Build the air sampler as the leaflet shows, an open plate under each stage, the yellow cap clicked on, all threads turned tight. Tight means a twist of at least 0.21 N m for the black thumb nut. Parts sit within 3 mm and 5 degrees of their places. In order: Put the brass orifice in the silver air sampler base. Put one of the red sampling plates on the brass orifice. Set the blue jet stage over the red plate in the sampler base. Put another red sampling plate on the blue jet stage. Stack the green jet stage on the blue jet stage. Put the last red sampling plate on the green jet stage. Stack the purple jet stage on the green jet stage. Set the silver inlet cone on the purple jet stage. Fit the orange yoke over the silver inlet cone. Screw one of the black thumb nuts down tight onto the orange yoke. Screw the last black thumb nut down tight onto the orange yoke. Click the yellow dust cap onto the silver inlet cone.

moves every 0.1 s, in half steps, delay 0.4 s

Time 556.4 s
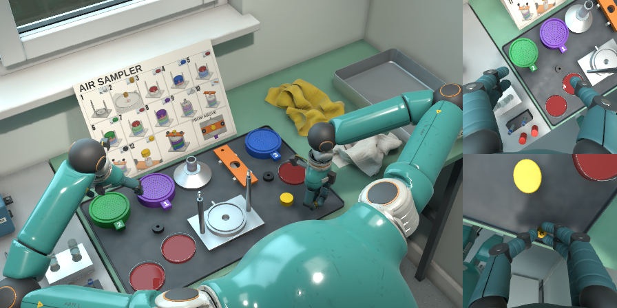C544 R555790509500600500557500582005t500489645i512511647m488511647e628714510 L432757484503591542600500493098t500558645i512443647m488443647e401740400

R429428490498488499500
R413446486500486500500e404484543
R405458483500488500500e393482539
R401464483500488500500
R401466483500488500500
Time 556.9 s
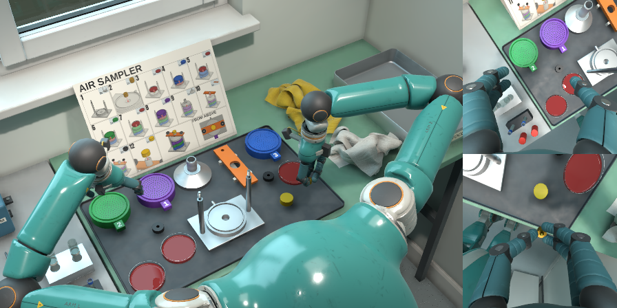C544 R546768507500600500554500584005t500489645i512511646m488511647e618709515 L432757484503591542600500493098t500558645i512443647m488443647e401740401

R401464483500488500500
R402470481502488501500
R405496483502486501500
R414528484500486500500e412508499
R436564490
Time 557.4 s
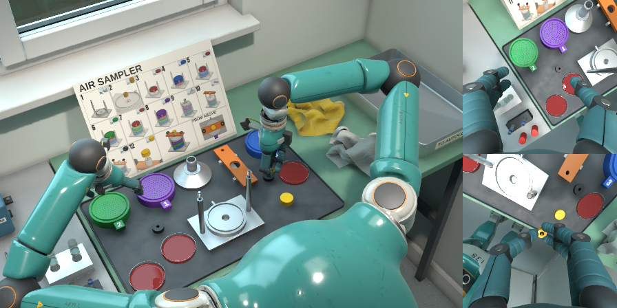C544 R520756502501600499543500590005t500489645i512511646m488511647e588705522 L432757484503591542600500493098t500558645i512443647m488443647e401740400

R460588493501496503500
R480602495
R490604497
R497594498
R500578500
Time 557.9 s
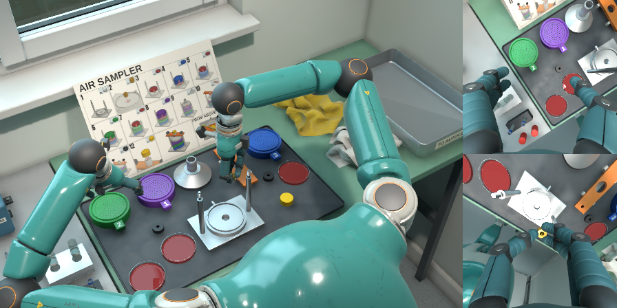C544 R498763498501600500534500594005t500489645i512511646m488511647e568709523 L432757484503591542600500493098t500558645i512443647m488443647e401740401

R500556500
R500536500
R500520500
R500510500e498500499
R500504500e503494499
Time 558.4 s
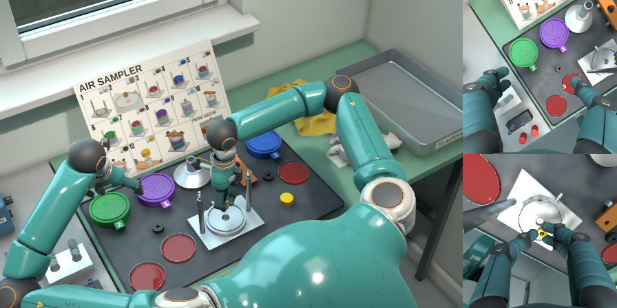C544 R496788498500600500534500594005t500489645i512511646m488511647e565722525 L432757484503591542600500493098t500558645i512443647m488443647e401740401

R500502500
hold
hold
hold
hold
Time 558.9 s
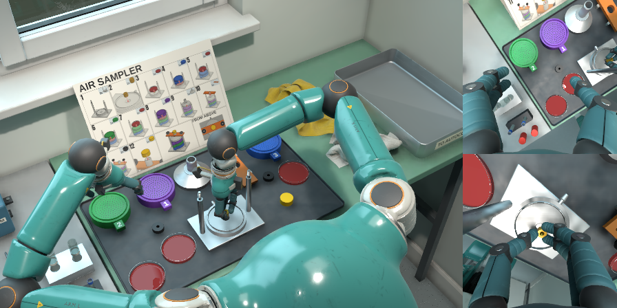C544 R496791498500600500534500594005t500489645i512511646m488511647e565723525 L432757484503590542600500493098t500558645i512443647m488443647e401739400

R499504497
R498510496
R499512497
R498510499
hold
R500502500
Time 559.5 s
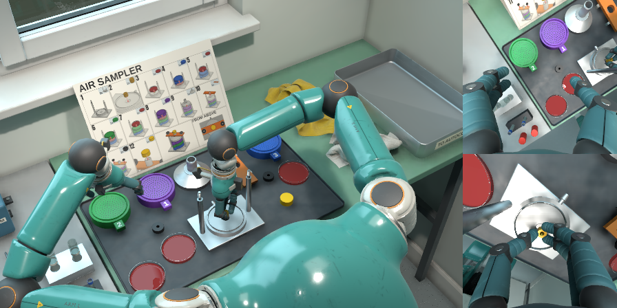C544 R496792497500600500534500594005t500489645i512511646m488511647e565723525 L432757484503591542600500493098t500558645i512443647m488443647e401740400

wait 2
Rt500505498i500497499m500495498
Rt500499500i500499500m500499500
Rt500498500i500502500m500502500
Rt500497500i500503500m500503500
Rt500496500i500504500m500505500
